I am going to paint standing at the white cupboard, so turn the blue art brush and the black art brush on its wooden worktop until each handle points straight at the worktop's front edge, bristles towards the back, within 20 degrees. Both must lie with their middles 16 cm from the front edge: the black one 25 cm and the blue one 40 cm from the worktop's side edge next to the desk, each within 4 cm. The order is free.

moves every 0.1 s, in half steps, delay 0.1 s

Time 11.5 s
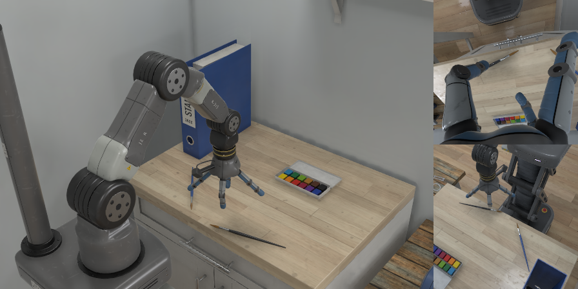C532 R500725554500600500517500598065t500455623i596500609m500534615r404500609e467619517

R518540473500548500500t500510491m500489498
R517536475500538500500t500512491m500495500
R514532478500530500500t500510493m500495500
R509520484501520498500t500508496m500496500
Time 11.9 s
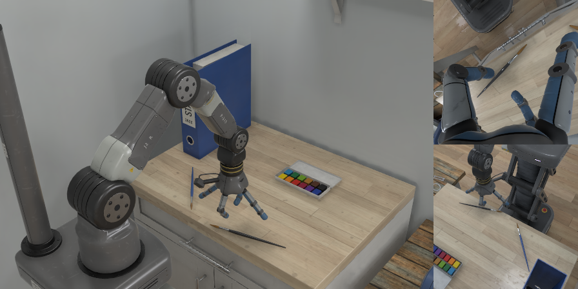C532 R504735548500600500554501584040t500469613i596500609m500522611r404500609e472624518

R504506493t500506499
Rt500505500
Rt500505500
Rt500504499m500497499
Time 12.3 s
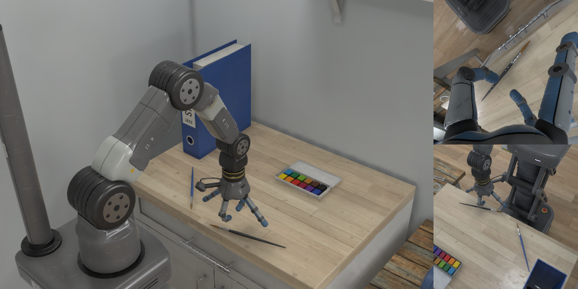C532 R505737547500600500559500581029t500476611i596500609m500519611r404500609e474625518

R500498497t500508495i498500502m500489493r502500502
Rt500502499i499500500m500496498r500500499
R500496494t500507497i498500502m500490494r502500502
Rt500499503i502500498m500506504r499500499
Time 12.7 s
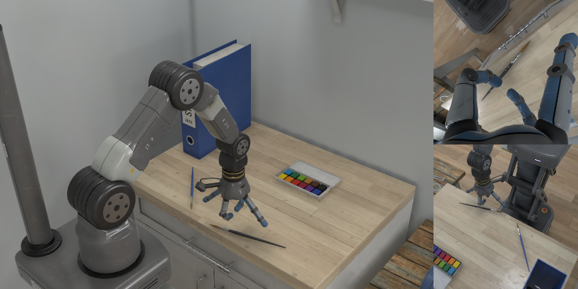C532 R505737547500600500559500581016t500483609i594500610m500512607r405500610e474625518

Rr497500497
Ri503500497r497500497
hold
R501502498t500497500i503500498m500504501r497500497
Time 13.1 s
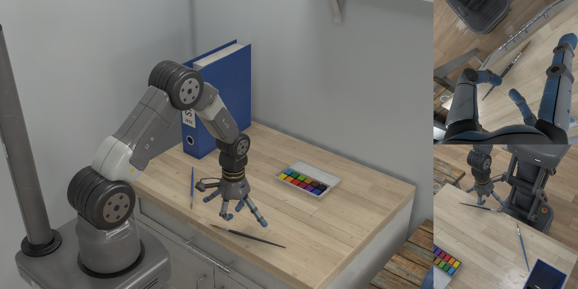C532 R505736547500600500559500581020t500483611i594500610m500517610r406500610e474625518

R508514497i502500498
R518530494i503500497
R525546495502502501500i501500499
R528554495
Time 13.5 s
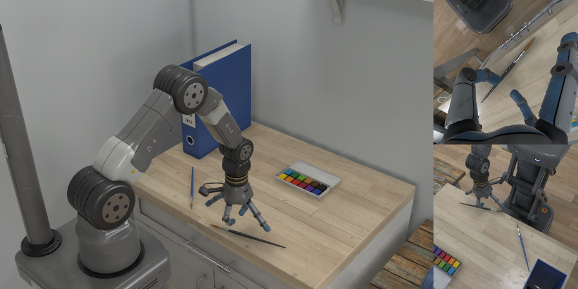C532 R508742546500600500559500581027t500480611i596500609m500520611r406500610e476628519

R521552494
R511546496500500500500
R505536497
R501524496
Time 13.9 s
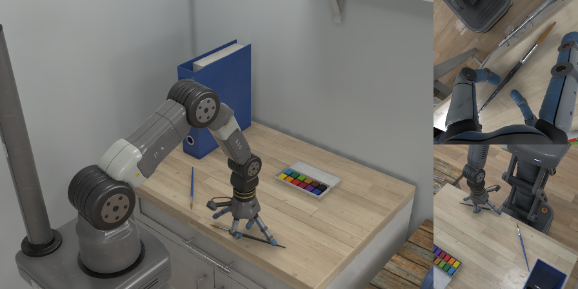C532 R511752546499600500559500580027t500480611i596500608m500520611r406500610e482638521

R500510497
hold
hold
R498502499
R498506499
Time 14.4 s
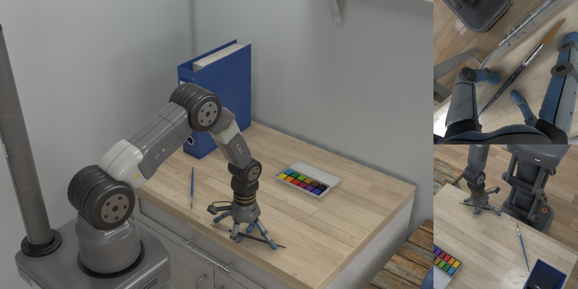C532 R512755546499600500559500580027t500480611i596500608m500520611r406500610e483640522

Rm500501501r498500499
Rt500499501r498500498
Rt500499502
Rm500502502
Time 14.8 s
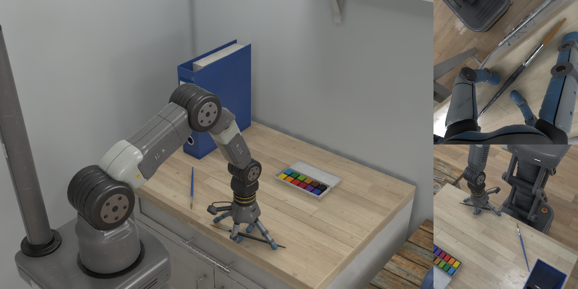C532 R512755546500600500560500580027t500480610i596500608m500520610r404500609e483641522

Rt500504502m500497502
R498502499t500504501
R498500499m500496501
Rt500503501m500496501
Rt500503501m500496501
